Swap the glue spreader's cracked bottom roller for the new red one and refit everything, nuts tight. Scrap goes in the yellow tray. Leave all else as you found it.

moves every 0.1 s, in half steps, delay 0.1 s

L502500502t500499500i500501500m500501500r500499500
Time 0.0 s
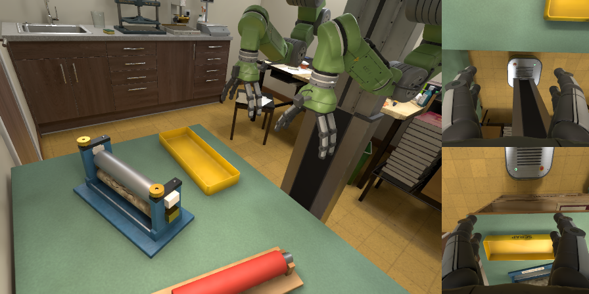C533 R526573439500600500559500419126t518426647i518574647m482574647r482426647e576535493 L565570384500600500441500581126t518574647i518426647m482426647r482574647e632533412

R494494496498494502500t500506500i500494500m500494500r500506500 L492494500500494502500t500494500i500506500m500506500r500494500
R482486490496486504500t500512500i500489500m500489500r500511500 L476488495498486504500t500488500i500512500m500512500r500488500
R463476477494472506500t500511500i500489500m500489500r500511500e475502473 L452476489498472508500t500489500i500511500m500511500r500489500e484500494
R443466462492456508500t500509499i500490499m500490499r500510499 L428466484498458514500t500491500i500511500m500511500r500489500
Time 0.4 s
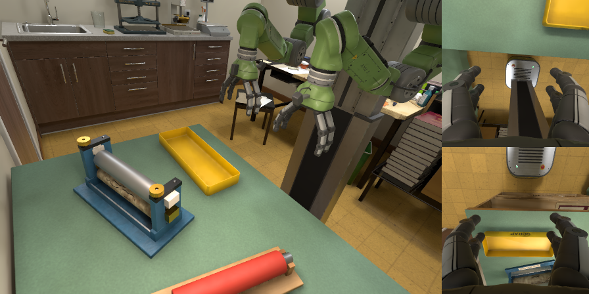C533 R524571437498600498565499424114t518435647i518565647m482565647r482435647e575535491 L561569383498600499435499576113t518565647i518435647m482435647r482565647e630533411

R425454450490444514500t500506500i500489500m500489500r500511500 L407456478500446518500t500494500i500511500m500511500r500489500
R413446444488436518500t500505500i500489500m500489500r500511500 L391450473499438520500t500495500i500511500m500511500r500489500
R408442440487430520500t500505500i500488500m500488500r500512500e435494444 L387446473501434522500t500495500i500511500m500511500r500489500e446502481
R408440440489428524500t500507500i500489500m500489500r500511500 L385444475503432524500t500493500i500511500m500511500r500489500
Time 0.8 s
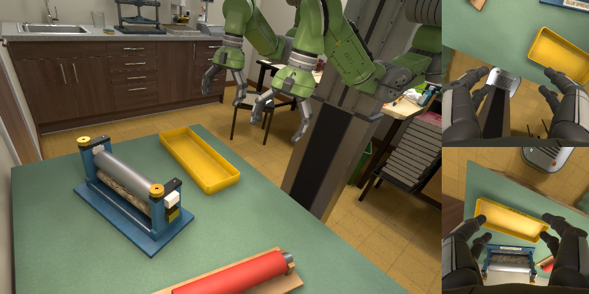C533 R507561426492599489590503457092t518444647i518552647m482552647r482448647e565532482 L540559379487599496411490544092t518556647i518448647m482448647r482551647e616532406

R410438440489430526500t500508500i500489500m500489500r500511500 L385444475507432526500t500492500i500511500m500511500r500489500
R410438442491432528500t500508500i500495500m500495500r500505500 L387442475507434528500t500492500i500504500m500504500r500496500
R408440440493432532500t500509500i500495500m500495500r500505500 L387446475511436528500t500491500i500505500m500505500r500495500
R408442440495432534500t500509500 L387444475513436530500t500491500
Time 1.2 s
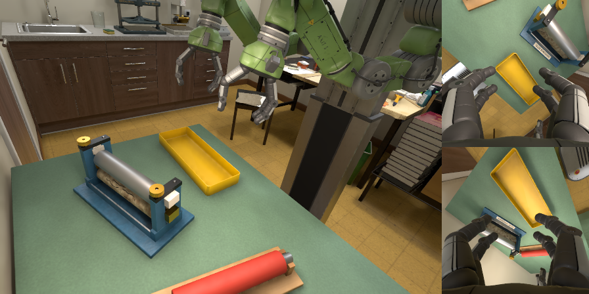C533 R486549413483596477598519506072t518453647i518541647m482541647r482459647e550528471 L515548373473596491404472497072t518546647i518459647m482459647r482541647e597529400

R413444444495438532500t500501500i500492499m500492499r500508499 L395448475513440528500t500499500i500508499m500508499r500492499
R425450450497446530500t500515498i500473494m500473494r500528494 L407454480513448526500t500485498i500528494m500528494r500472494
R445460463497458526500t500501500i500498500m500498500r500502500 L428464484511460522500t500499500i500502500m500502500r500498500
R465472475497472520500t500501500i500508501m500508501r500492501 L452474489508472516500t500499500i500492501m500492501r500508501
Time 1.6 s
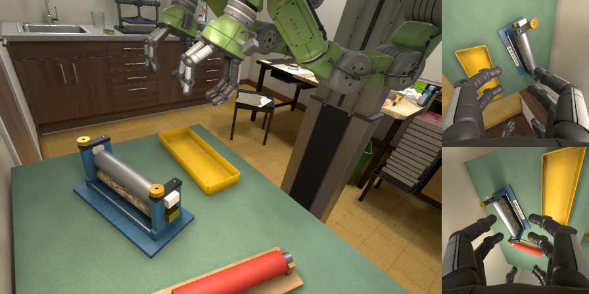C533 R470539402477592468583536542053t518461647i518530645m482530645r482470645e538521463 L495539369462592487418460460053t518539647i518470646m482470646r482530646e579525396

R482484488498484512500 L476484495506484510500
R496492496 L494492500t500501500
hold
hold
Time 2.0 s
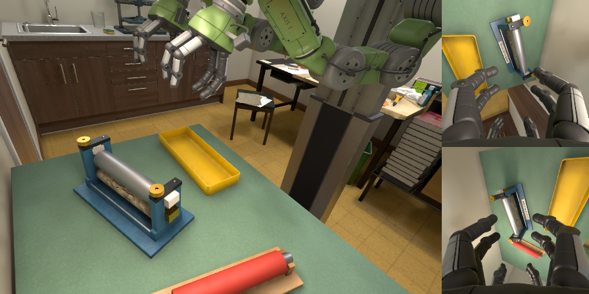C533 R464535399473589463572544553060t518462647i518538646m482538646r482463646e534519461 L487535367457589486427457447059t518538647i518463647m482463647r482538647e575523394

hold
hold
hold
R504498500 L506498500
hold
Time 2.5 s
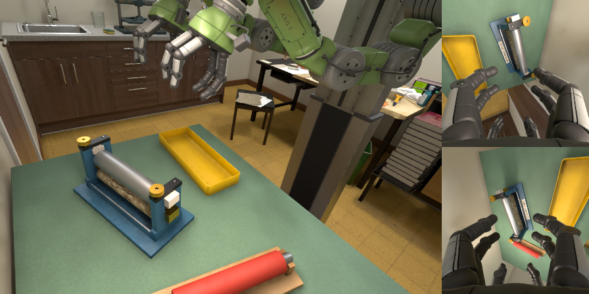C533 R464535398473589463573544553060t518462647i518538646m482538646r482462646e534519461 L487535367457589486427457447060t518538647i518462647m482462647r482538647e575524394

hold
hold
Re498498500 Le500498500
R504502502 L502504502
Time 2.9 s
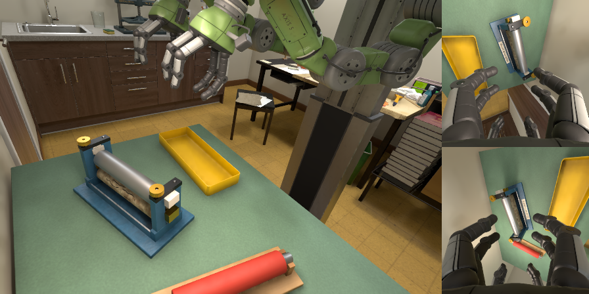C533 R464535398473589463573544553060t518462647i518538646m482538646r482462646e534519461 L488535367457589486427456447060t518538647i518462647m482462647r482538647e575524394

R504514502e498514500 L502514502e500514500
R502530500e498530498 L504530502e498532500
R502544500e496544498 L502542500e498544498
R502552500e498550498 L502552498e500550500
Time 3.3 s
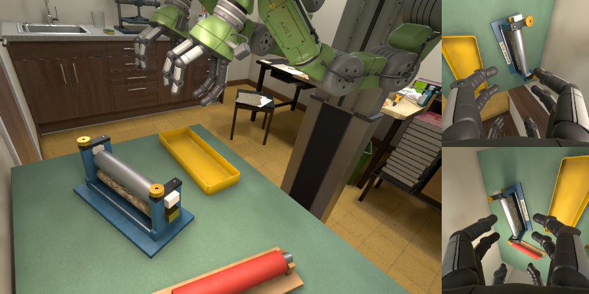C533 R464540399473589463573544553060t518462647i518538646m482538646r482462646e535522462 L488540367457589486427456447060t518538647i518462647m482462647r482538647e575527395

R502556500e500554500 L502556500e502554500
R502550500e500550500 L504552500e500550500
R504542502e498544498 L504542502e498544500
R504538502e498542498 L504538500e498542498
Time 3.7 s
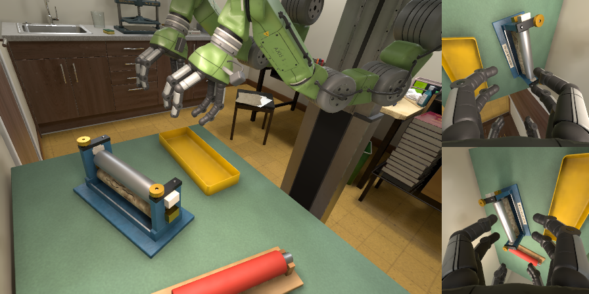C533 R464552398473589463573544553060t518462647i518538646m482538646r482462646e535533462 L487552367457589486427457447060t518538647i518462647m482462647r482538647e576538395

R504540502e498542498 L502540500e498542500
R502540500e496540498 L502540500e498540500
R502536500e496538498 L502536500e498538500
R502528500e496532496 L502528500e496534498
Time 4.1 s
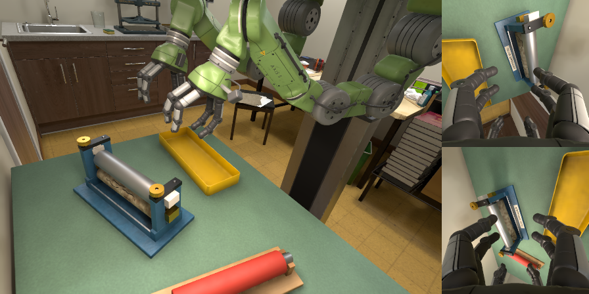C533 R464561398473589463573544553060t518462647i518538646m482538646r482462646e535542462 L487560367457589486427456447060t518538647i518462647m482462647r482538647e576547395

R502514500e496520496 L502514500e496522498
hold
R504498502 L504498502
hold
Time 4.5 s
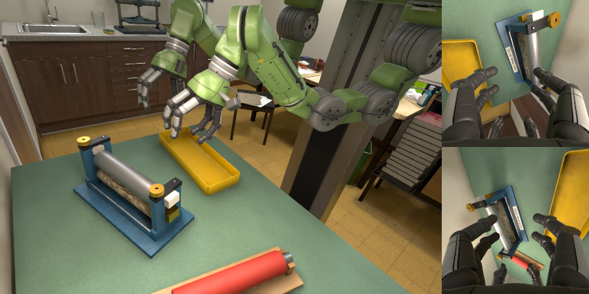C533 R464563398473589463573544553060t518462647i518538646m482538646r482462646e535547461 L487563367457589486427456447060t518538647i518462647m482462647r482538647e575552394

hold
hold
B501496504
B504486513
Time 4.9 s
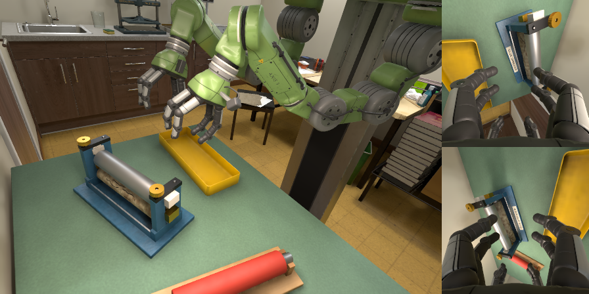C533 R464563399473589463573544553060t518462647i518538646m482538646r482462646e535547462 L487563367457589486427456447060t518538647i518462647m482462647r482538647e575552395

B509473525
B513461536
B517453544
B519447549
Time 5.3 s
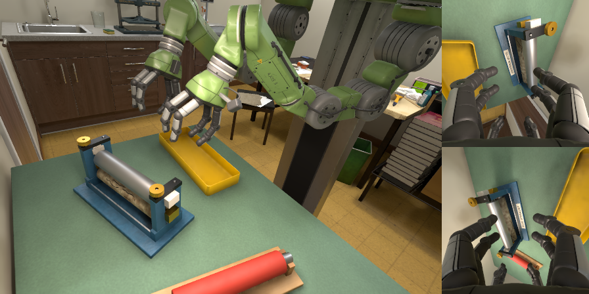C533 R462563394475589462569544558060t518462647i518538646m482538646r482462646e526547462 L487563364458589483431456442060t518538647i518462647m482462647r482538647e571552398

B520445552
B519446552
B517450548
R508496498 B515457541
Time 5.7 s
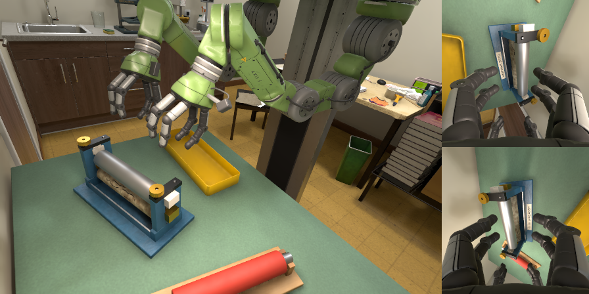C533 R452564385482589458560544567060t518462647i518538646m482538646r482462646e507547461 L481564359461589477440457433060t518538647i518462647m482462647r482538647e561552404

B511467531
B507479520
hold
hold
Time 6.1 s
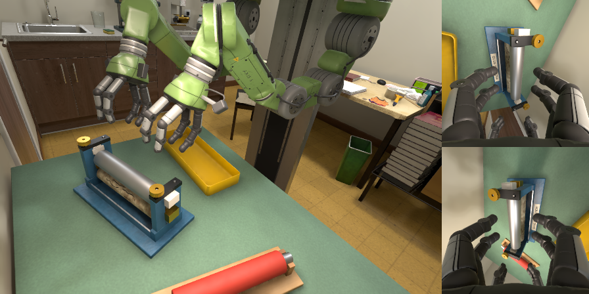C533 R447564377486589457553544573060t518462647i518538646m482538646r482462646e495547459 L478564355464589473447457427060t518538647i518462647m482462647r482538647e555552408

hold
R502508496 L502508496 B500499501
R492524494 L492524494
R484538490 L486538488
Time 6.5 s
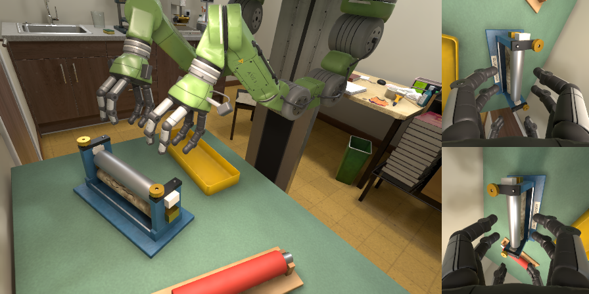C533 R449564376486589457552544573060t518462647i518538646m482538646r482462646e495547459 L480565354463589473448456427060t518538647i518462647m482462647r482538647e555552408

R486544486 L486544484
R494536486 L494536484500500502500
R502524488 L502524488
R504510494 L504510496
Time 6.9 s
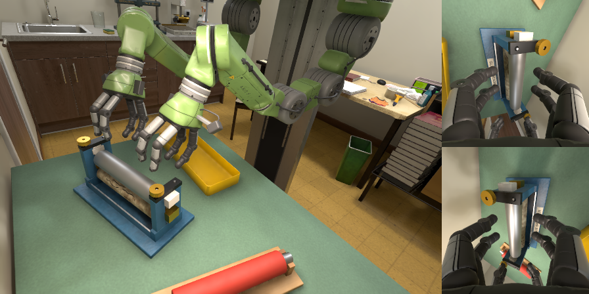C533 R445573373486589457552543573060t518462647i518538646m482538646r482462646e494550458 L477573350463589474447457427060t518538647i518462647m482462647r482538647e554555407

hold
L500498502
hold
hold
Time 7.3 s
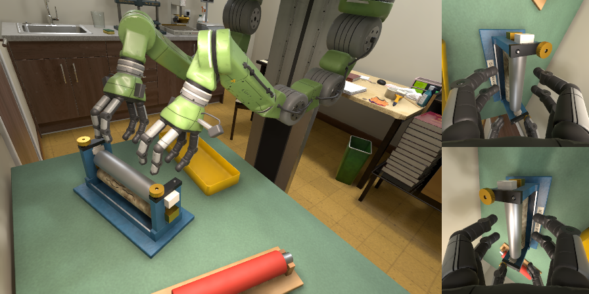C533 R446574373486589457552544573060t518462647i518538646m482538646r482462646e494551457 L477574350463589473448456427060t518538647i518462647m482462647r482538647e555556407

hold
R504498502
hold
hold
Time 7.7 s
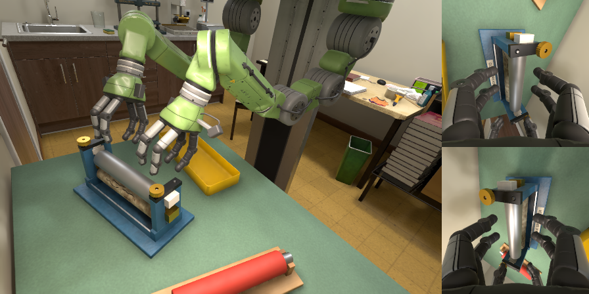C533 R446574373486589457552544573060t518462647i518538646m482538646r482462646e494551458 L477574350463589473448456427060t518538647i518462647m482462647r482538647e555556407

hold
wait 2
L502496502
R502496502
hold
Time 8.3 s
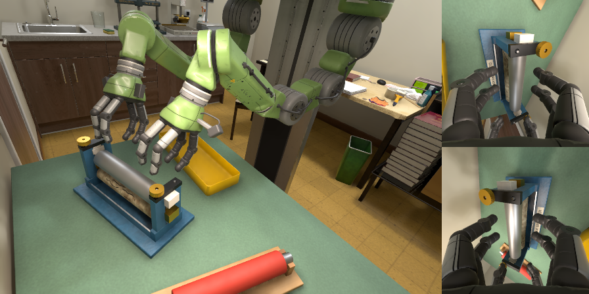C533 R446574373486589457552544573060t518462647i518538646m482538646r482462646e494551458 L477574350463589473448456427060t518538647i518462647m482462647r482538647e555556407

hold
R498512492 L496512494
R494526484500502502500 L488526488
R493540476 L482540484
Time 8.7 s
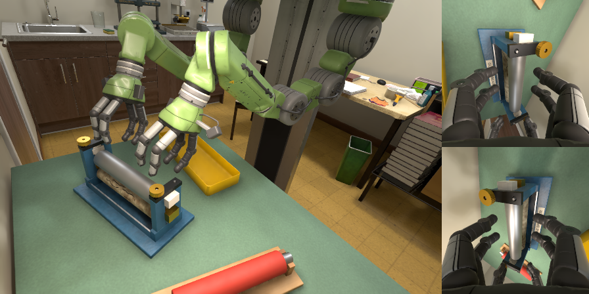C533 R445576372486589457553544573060t518462647i518538646m482538646r482462646e494551457 L476576349463589473448456427060t518538647i518462647m482462647r482538647e554556407

R491542474 L480544483
R493542478 L482542486
R496536482 L486536490
R498532486 L490530494
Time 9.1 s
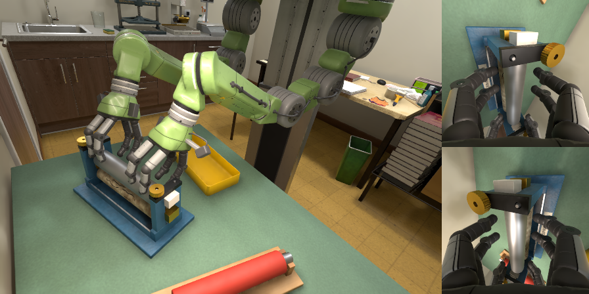C533 R443585366485589457553544573060t518462647i518538646m482538646r482462646e493553455 L471585346463589474447457427060t518538647i518462647m482462647r482538647e553557405

R498524490 L492524494
R500514496 L496516496
hold
hold
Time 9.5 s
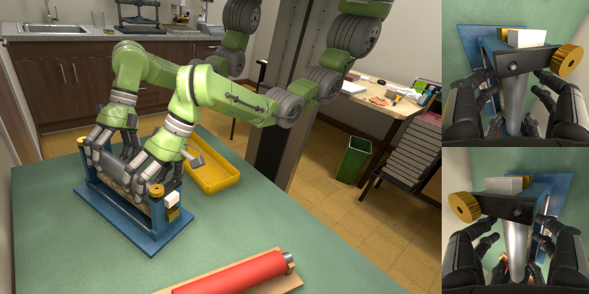C533 R442589364485589457553544573060t518462647i518538646m482538646r482462646e493555453 L470590344463589473448456427060t518538647i518462647m482462647r482538647e552558405

hold
Rt500503500i500497500m500497500r500503500 Lt500497500i500503500m500503500r500497500
Rt500508500i500492500m500492500r500508500 Lt500491500i500508500m500508500r500492500
Rt500512500i500488500m500488500r500512500 Lt500488500i500512500m500512500r500488500
Rt500512500i500488500m500488500r500512500 Lt500488500i500512500m500512500r500488500
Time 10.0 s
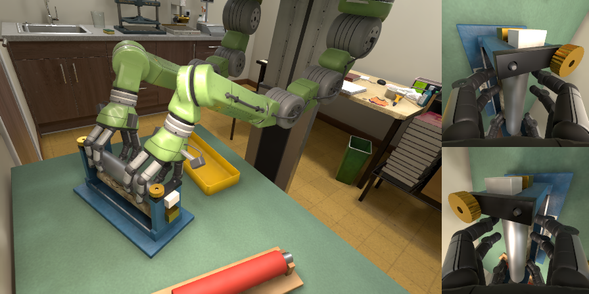C533 R442589364485589457553544573050t518468647i518533646m482533646r482467647e493555454 L470590344463589473448456427050t518532647i518467647m482467647r482533647e552558405

Rt500512500i500488500m500488500r500512500 Lt500488500i500512500m500512500r500488500
R502498500t500506498i500491498m500490498r500509498 Lt500493498i500510498m500510498r500491498
Rt500521491i500469487m500468487r500530487 Lt500478491i500531487m500532487r500470487
Rt500534482i500452472m500451472r500547473 Lt500465481i500548471m500549471r500453472
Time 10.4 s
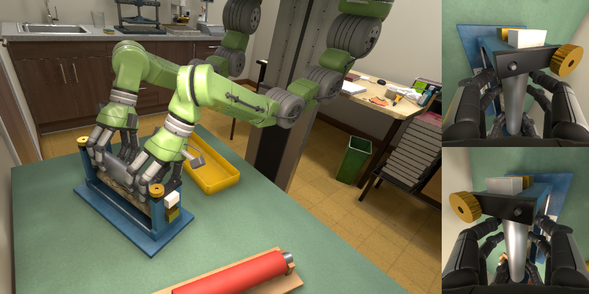C533 R442589364485589457553544573038t518474647i518527647m482528647r482473647e493555453 L470590344463589473448456427037t518525647i518473647m482472647r482527647e552558405

R502496502t500538479i500448467m500447466r500551467 L502494502t500462478i500551466m500553466r500449467
R504486504m500448467r500550468 L504484504498500500500t500463479i500550468m500552467r500450468
R506476506 L508474506r500451469
R512472508r500549469 L514470508
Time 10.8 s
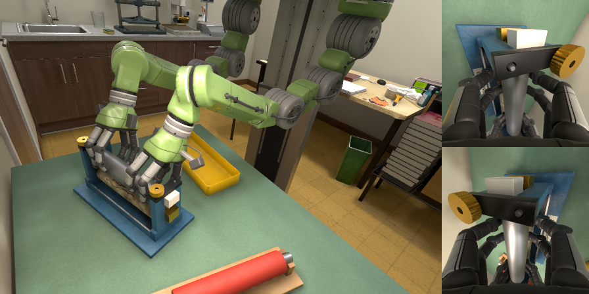C533 R442589364485589457553544573034t518476646i518526646m482527646r482475646e493555454 L470590344463589474447457427033t519523646i518474646m482473646r482525646e552558405

R520470509 L522468509
R534470507500500500500 L536468507498500500500
R552470507 L552468507
R570470506 L570468504498498500500
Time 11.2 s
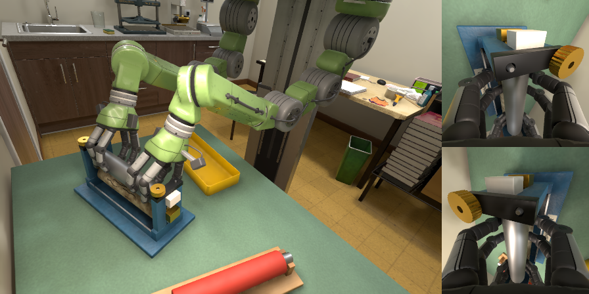C533 R443589364486590458553543573034t519476646i518526646m482527646r482475646e494555454 L470590344464590475446458427033t519524646i518475646m482474646r482525646e554559405

R580470502500500500500 L580468502
R580470498 L580468496498500500500
R574470496500502500500 L574468494500500500500
R562470498500502498500 L560468494
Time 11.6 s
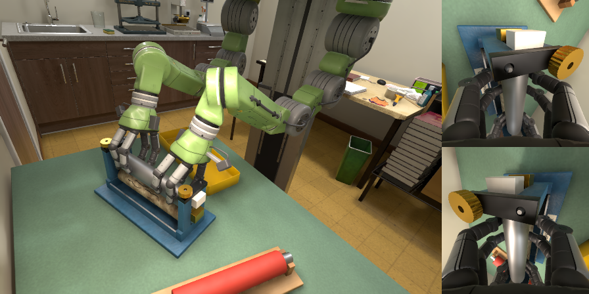C533 R455589364487590459552542574034t519476646i518527646m482527646r482475646e500557456 L483590345464590476447459426033t519523646i518474646m482473646r482525646e561564407

R548472499 L548470497
R534478499 L534474499
R524484501 L524480499
R518490498 L518488496
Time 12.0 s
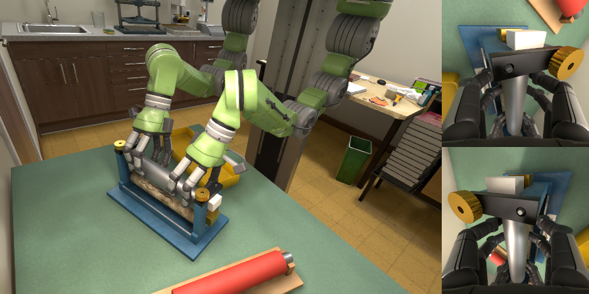C533 R464589363487591460553541574034t519476646i518526646m482527646r482475646e504558456 L492590343464590476446460426033t519523646i518474646m482473646r482525646e566566407

R514496498 L514494496
R514498498 L512496496
R512498498
hold
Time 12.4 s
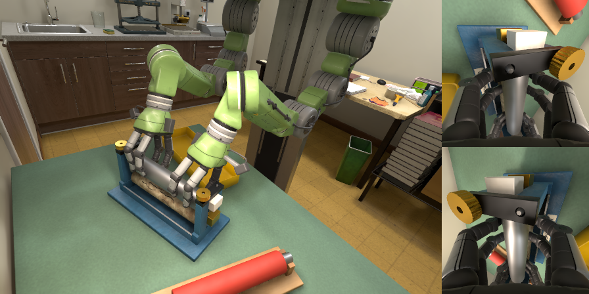C533 R464590363487590459553542574034t519476646i518526646m482527646r482475646e504559456 L492590343464590476447459426033t519523646i518475646m482473646r482525646e566566407

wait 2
Rt500534482i500451470m500450470r500547471 Lt500466481i500548471m500550470r500452471
Rt500518493i500473490m500472490r500526490 L510494498498500498500t500482493i500526490m500527490r500474490
Rt500499500i500499500m500499500r500500501 Lt500501500i500501500m500501500r500500501
Ri500501500m500501500r500499500 Li500499500m500499500r500501500
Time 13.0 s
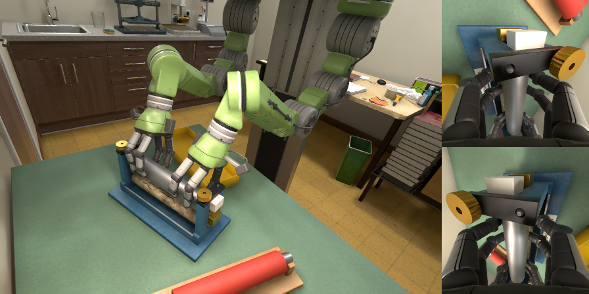C533 R465590363487590459553541574035t519476645i518527646m482528646r482475646e504559455 L493590343464590476446459426034t519524646i518474646m482473646r482525646e566566407

Rt500499500i500501500m500501500r500499500 Lt500501500i500499500m500499500
Rt500499500i500501500m500501500r500499500 L506496498t500501500m500499500r500500499
R506494502t500498500i500502500m500502500r500498500 L506494500t500502500i500499500m500498500r500502500
R506480510t500490500i500508500m500508500r500491500 L510480506t500510500i500492500m500492500r500509500
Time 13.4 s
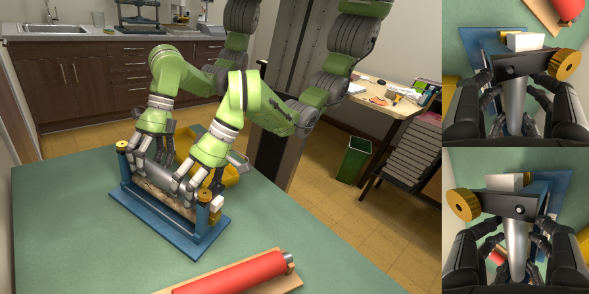C533 R466589362487590459553541574041t519473646i518530647m482531647r482473646e504559455 L493590343465590475446459426040t519527646i518471647m482470647r482528646e566566407

R506466518t500488501i500510500m500509500r500489500 L516464510t500511500i500489499m500490499r500511500
R505458522t500492501i500507500m500505500r500492500 L518456514i500491500m500494500r500508500
R505460520t500497500i500502500 L516458514i500497500
R506474512 L510474508
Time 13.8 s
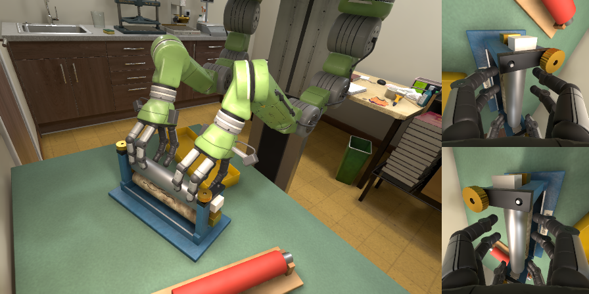C533 R467583365487590459553541574060t519462647i518538647m482538647r482463646e504557456 L496584344465590475446458426060t519537646i518462646m482462646r482537646e567565407

hold
hold
hold
R500482502500512494500t500503500i500497500m500497500r500503500 L500488502500502498500t500497500i500503500m500503500r500497500
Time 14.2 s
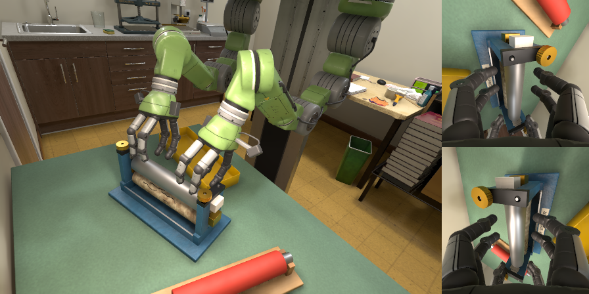C533 R467580366487590459553541574060t519462646i518538647m482538647r482462646e504556456 L497581345465590475446459426061t519538646i518461647m482462647r482538646e567564407

R500464504500528488500t500508500i500491500m500492500r500508500 L502476504498508496500t500492500i500508500m500508500r500492500
R496448504501552478500t500512500i500488500m500488500r500512500 L502462504498514494500t500488500i500512500m500512500r500488500
R494444502501576466500t500505500i500492499m500492499r500508499 L502454502496518492500t500496500i500507499m500507499r500494500
R488454502501592462500t500518495i500474492m500474492r500526492 L500450500496520490500t500483495i500525492m500525492r500476493
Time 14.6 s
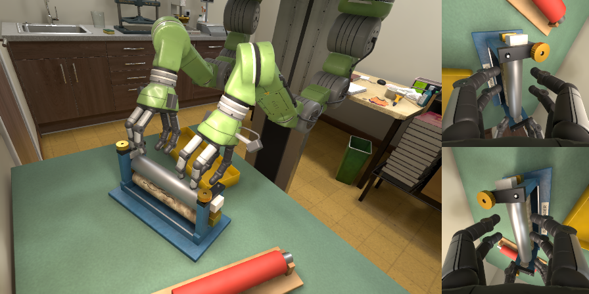C533 R467574367487592462571535561046t519469646i518531647m482531647r482469647e503552454 L497577345466591476441460430047t519531646i518468647m482468647r482531646e565561406

R484472504501598462500t500503500i500497500m500497500r500502500 L500454498496524488500t500497500i500503500m500503500r500497500
R482486506501602464500t500510498i500486496m500487497r500513497 L502458494494536484500t500490498i500513497m500513497r500487497
R482492506503604466500t500494502i500510503m500509503r500491503e483472476 L506466492493550478500t500505502i500492503m500491503r500508503e490470488
R482494506503604468500i500508502r500493502 L510480488493558476500m500493502
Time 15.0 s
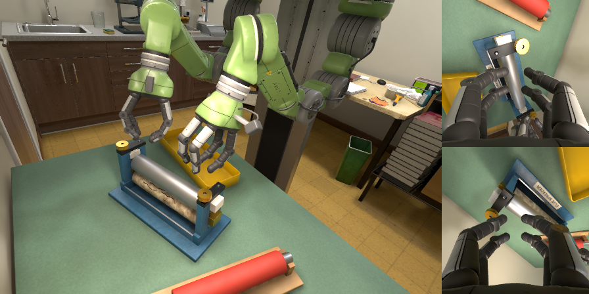C533 R463568367489595471599510497022t519479645i518517645m482518645r482482644e499546447 L497567344470593479425464444024t519521645i518481644m482481644r482519644e562551402

R482494504503606470500t500494502 L510492484493562474500t500506502
R482496504505606474500 L510498484495564474500i500496501
R482496506505606476500 L510498484497566476500
R482496506505608480500 L512500484499566478500
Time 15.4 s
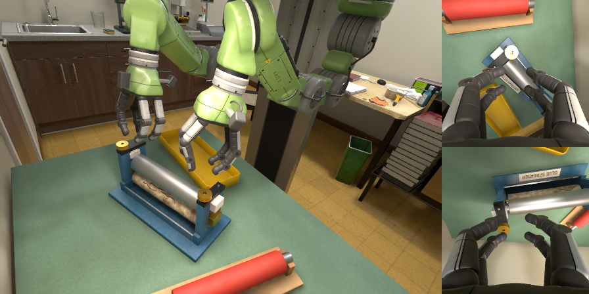C533 R459567368492598481569492428034t519475647i518525646m482524646r482476646e495541442 L499565341480597486404478485034t519525647i518475646m482475646r482525646e559542398

R482494506506608482500 L512500484499566480500
R484494506506608484500 L510500484500566482500
R484496506506608488500 L510498484504566482500
R482496506508608492500 L510498484506566482500
